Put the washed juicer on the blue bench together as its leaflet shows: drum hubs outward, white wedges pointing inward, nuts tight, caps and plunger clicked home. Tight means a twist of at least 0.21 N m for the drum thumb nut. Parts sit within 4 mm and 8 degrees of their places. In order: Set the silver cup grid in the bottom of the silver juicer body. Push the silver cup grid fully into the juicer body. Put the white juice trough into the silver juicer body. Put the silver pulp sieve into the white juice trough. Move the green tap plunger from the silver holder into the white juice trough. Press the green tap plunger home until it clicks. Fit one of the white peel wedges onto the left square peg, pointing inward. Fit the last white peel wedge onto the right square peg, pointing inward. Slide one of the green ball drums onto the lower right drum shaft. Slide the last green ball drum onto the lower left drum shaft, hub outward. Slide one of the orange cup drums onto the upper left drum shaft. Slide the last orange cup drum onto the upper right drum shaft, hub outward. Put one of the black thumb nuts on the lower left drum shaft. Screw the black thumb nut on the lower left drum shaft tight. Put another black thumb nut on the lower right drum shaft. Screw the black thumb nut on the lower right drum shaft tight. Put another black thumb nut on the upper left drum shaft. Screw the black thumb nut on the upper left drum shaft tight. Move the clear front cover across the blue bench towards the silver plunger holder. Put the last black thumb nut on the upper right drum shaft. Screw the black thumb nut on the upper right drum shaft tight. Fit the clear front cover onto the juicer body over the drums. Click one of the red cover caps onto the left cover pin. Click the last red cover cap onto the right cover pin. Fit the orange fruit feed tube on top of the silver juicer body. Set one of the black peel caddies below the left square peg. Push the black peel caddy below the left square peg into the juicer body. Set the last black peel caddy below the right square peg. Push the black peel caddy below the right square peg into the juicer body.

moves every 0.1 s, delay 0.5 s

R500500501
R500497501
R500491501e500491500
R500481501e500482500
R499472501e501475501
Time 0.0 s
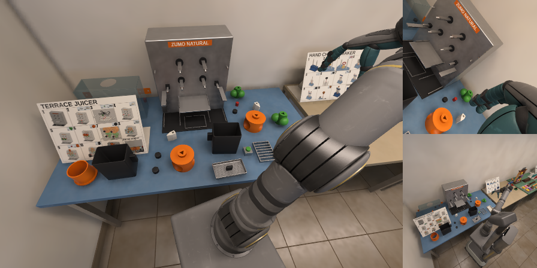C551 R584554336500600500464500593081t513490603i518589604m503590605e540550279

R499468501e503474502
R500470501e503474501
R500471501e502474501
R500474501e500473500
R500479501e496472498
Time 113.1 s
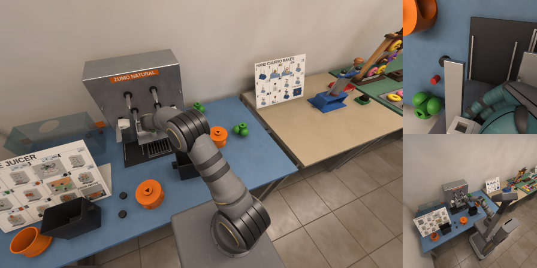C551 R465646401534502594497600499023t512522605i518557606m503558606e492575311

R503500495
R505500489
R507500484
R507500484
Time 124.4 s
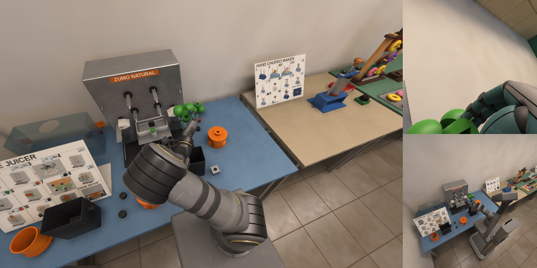C551 R480625373467509594580449533032t512514604i518558605m503560605e478570279

Rt504528492i499483495
hold
hold
hold
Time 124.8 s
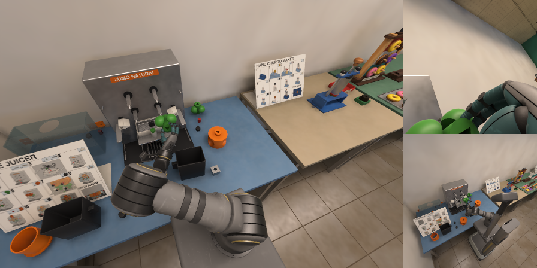C551 R460635367468502595582450529032t512514604i518558605m503560605e469583278

hold
R501499502
hold
hold
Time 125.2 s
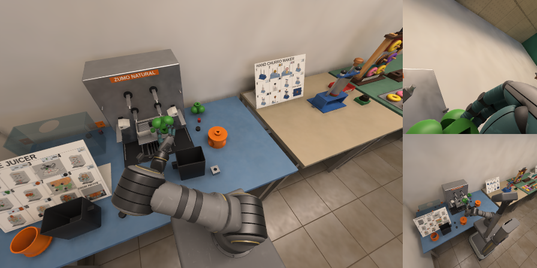C551 R458638367468502595581450529032t513514604i518558605m503560605e468585279

hold
R502499501501500501500
R502500501503498502500
R502500501507496503500
R502500501509495504500
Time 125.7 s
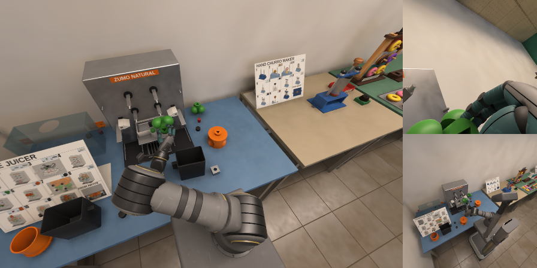C551 R458638368468502595581450529032t513514604i518558605m503560605e468585279

R501500500510495505500
hold
R501500500504498502500
hold
hold
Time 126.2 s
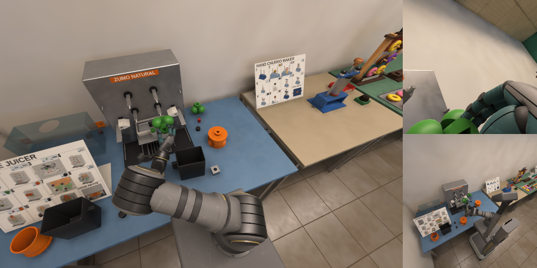C551 R458638368466499594582450529032t513514604i518558605m503560605e467587279

hold
R500499504
R500499506501499500500
R500499507
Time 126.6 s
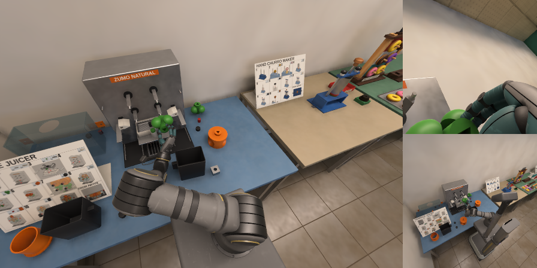C551 R458638368462490592582451529032t513514604i518558605m503560605e466590280

R500499506
R499499505
R499499506
R498499507
R498499508
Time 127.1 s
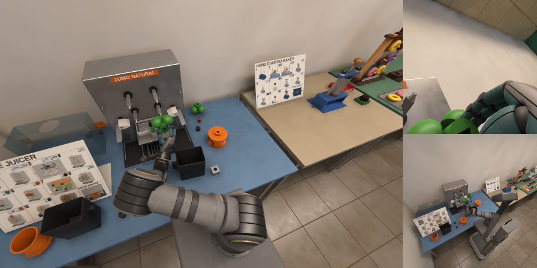C551 R458638368462489592582451529032t513514604i518558605m503560605e466591280

R498499509
R498499510
R498499510
R498499510
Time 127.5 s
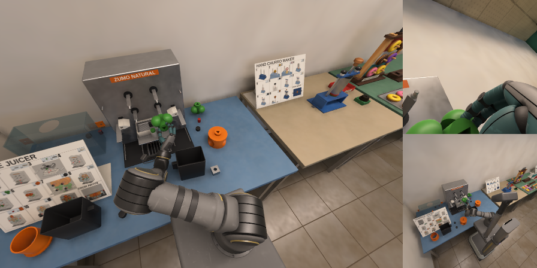C551 R457637370461489591582451529032t513514604i518558605m503560605e466592281

hold
hold
hold
hold
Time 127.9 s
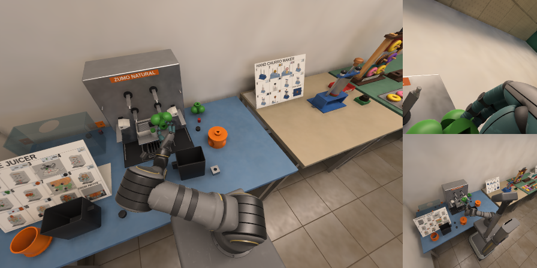C551 R456637373461489591582451529032t513514604i518558605m503560605e466593282

R497499510
R494499519
R491499526
R491499528
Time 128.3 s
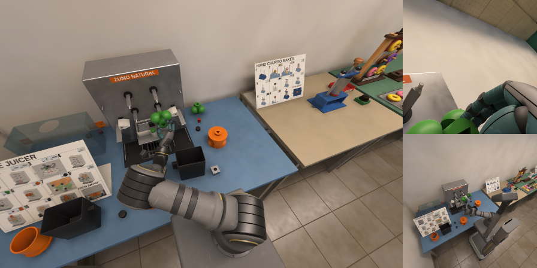C551 R455637375461489591582451529032t513514604i518558605m503560605e466593284

R491499528
R491499527e500514512
R493499521e500511509
R495499514
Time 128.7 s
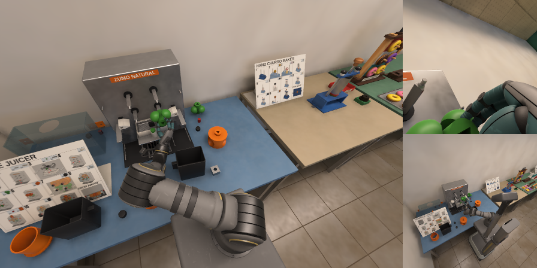C551 R454637379461489591582451529032t513514604i518558605m503560605e466594285

R498499508
hold
hold
hold
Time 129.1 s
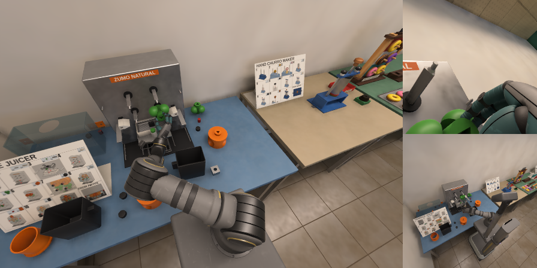C551 R451637388461489591582451529032t513514604i518558605m503560605e466598290

R500500501t503521495i499487496m500493498
Rt501507499i500495499m500498499
Rt500499500i500501500m500501500
Rt500499500i500501500
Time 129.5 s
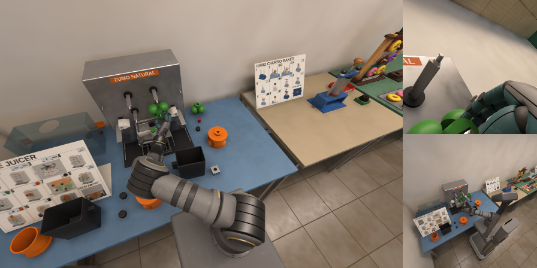C551 R450638390461489591582451529032t513514604i518558605m503560605e466600292

Rt500499500i500502500m500502500
Rt500498500i500502500m500502500
Rt500495500i500507500m500506501
Rt500493500i500511500m501512501
Rt500496500i500509500m501513501
R502499500m501513500
R504499496m501512500
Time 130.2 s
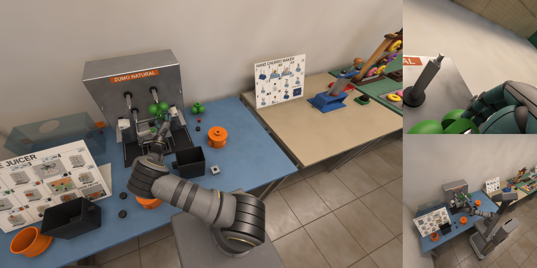C551 R449638390461489591582451529037t512512604i518561606m503562605e466601292

R506499491t500501500m500512500
R507500485m500499500
R507499484m499494501
R505499488
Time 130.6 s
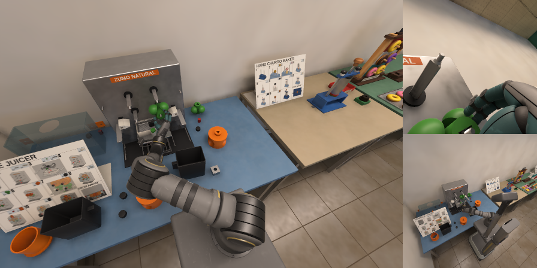C551 R449638390461489591582451529050t512506605i518571606m504568605e466601292

Rm500496500
hold
hold
hold
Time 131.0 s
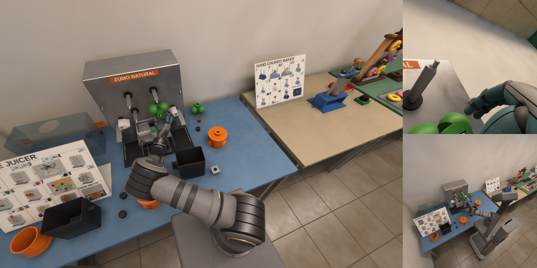C551 R451638387461489591582451529055t512507604i518572606m504577605e466599290

R513493482t500497500i500503500m500503500
R525485464
R538475453
R544468456499500499500
R545468471495498494500
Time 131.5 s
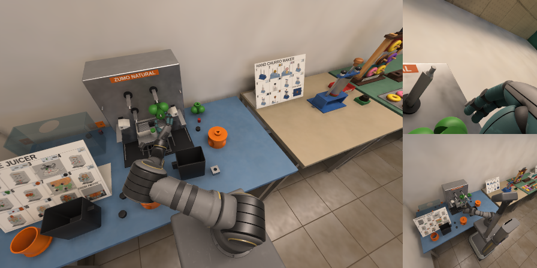C551 R451638384461489591582451529052t512507604i518572606m504572605e465598288

R542473488490495489500e526453482
R533483505484492483500e528458490
R524493516480490480500
R514501524477489477500
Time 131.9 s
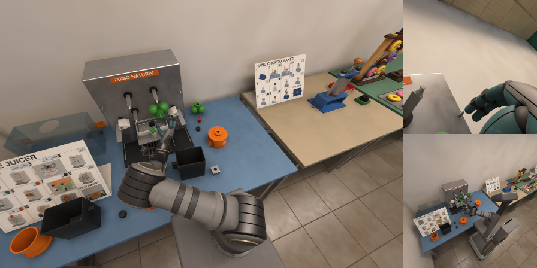C551 R458634376461489591582451529057t512505604i518574606m504574605e467590283

R508507529477489476500
R503511532476489475500
R500514534476488475500
R497517537476488475500
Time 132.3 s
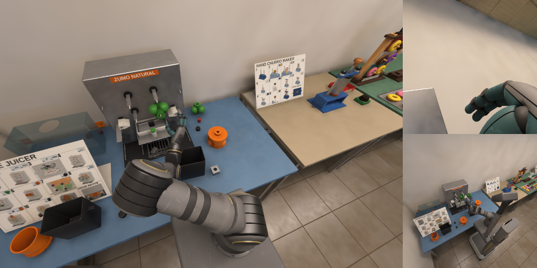C551 R470625369456502590575446538057t512504604i518575606m504574605e474575277

R495518537478488477500
R496514527484492483500
R499507515
R500502506
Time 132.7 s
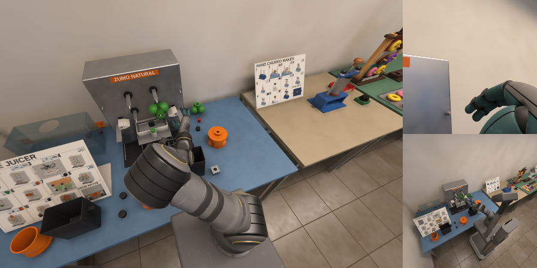C551 R473627378450536579553441561058t512504604i518575606m504575605e483565279

R500500502499499499500
hold
hold
hold
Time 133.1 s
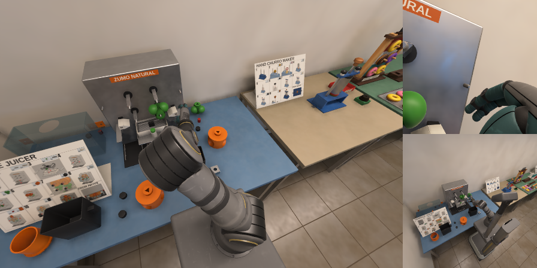C551 R472634388454566560530448580058t512504604i518575606m504575605e488563284

B502497500
B507489500
R502500502 B514478500
B521467500
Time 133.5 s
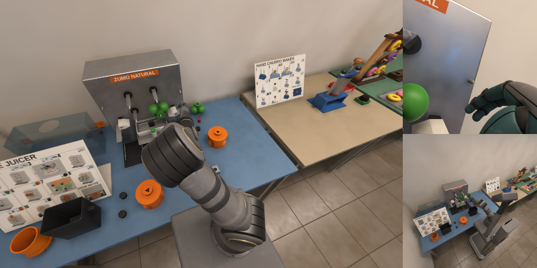C551 R472635389456569557527450582058t512504604i518575606m504575605e488562285

B527459500
B531453500
B533449500
B533448500
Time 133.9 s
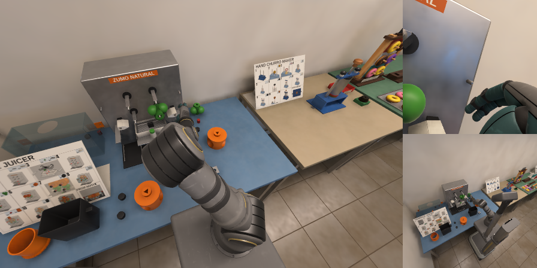C551 R472635390456569557527449582058t512504604i518575606m504575605e488562285

B531451500
B528457500
B523465500
B516475500
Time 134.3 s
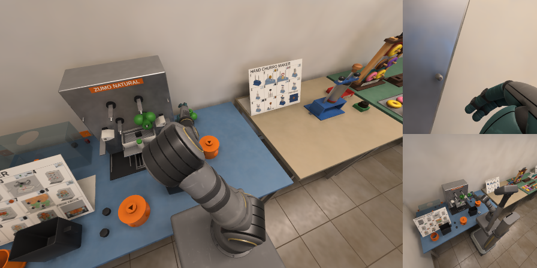C551 R472635389456569557527450582058t512504604i518575606m504575605e487562283

B508486500
hold
hold
hold
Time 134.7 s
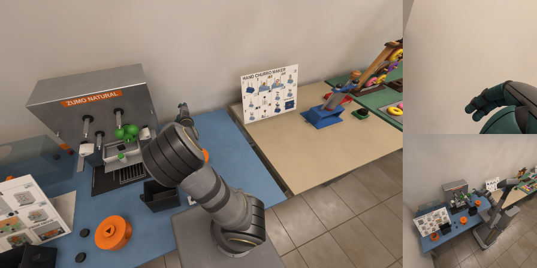C551 R472635389456569557527450582058t512504604i518575606m504575605e487562283

hold
hold
R495510515492496492500
R489521530484492484500
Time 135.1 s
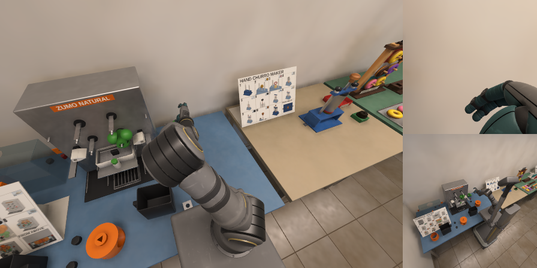C551 R472635389456569557527450582058t512504604i518575606m504575605e488562285

R484531543478489477500
R482537547476488474500
R481542548475487473500
R480545549476488473500
